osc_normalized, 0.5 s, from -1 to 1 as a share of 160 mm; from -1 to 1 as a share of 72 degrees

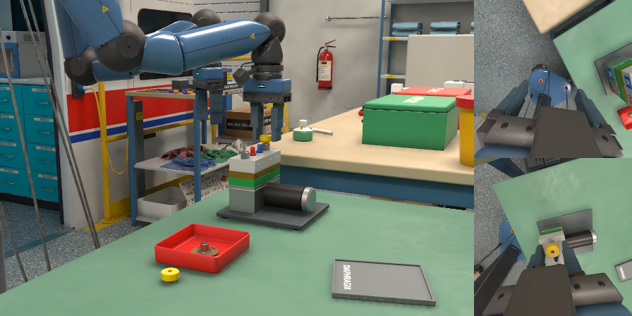R 537 -7 160, 1 0 -100, 82 -57 0, 36. L 414 170 178, 3 0 -100, 31 -95 1, 94. Base. Camera 386 -1166 347, 7 98 -20, 100 -7 0

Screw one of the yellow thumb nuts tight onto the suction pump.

[0.003, 0.001, 0.001, -0.006, 0.005, 0.825, 0.23, 0.000, 0.000, 0.000, 0.000, 0.000, 0.000, -1.00, 0.000, 0.000, 0.000]
